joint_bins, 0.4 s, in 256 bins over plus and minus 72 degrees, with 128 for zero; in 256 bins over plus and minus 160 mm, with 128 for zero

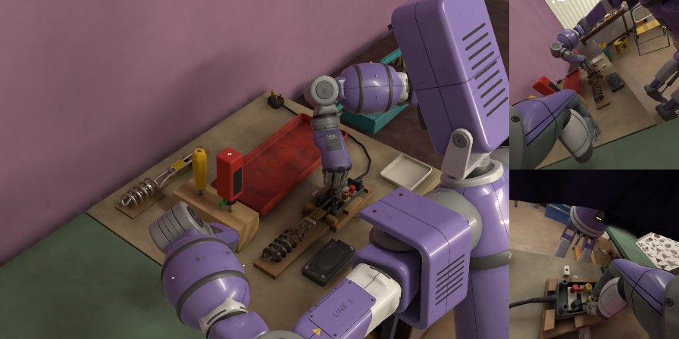R joints 112 27 -85 87 120 -95 -95, 433 -46 904, -1 1 -100, -91 41 1, 2, tips 15 35 124, 16 60 125, 7 44 66, -10 42 57. L joints 109 106 -73 119 126 -73 -59, 330 360 981, 0 0 -100, -36 93 0, 0, tips 21 -44 80, 17 -46 124, 6 -44 75, -10 -40 66. Torso joints 374. Base. Camera -335 856 1926, 58 -50 -64, -64 -77 2

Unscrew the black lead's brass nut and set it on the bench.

128 128 128 128 128 128 129 0 128 126 129 127 130 129 128 128 125 128 129 127 128 128 128 128 128 128 128 0 128 128 128 128 128 128 128 128 128 128 128 128 128 128 128 128
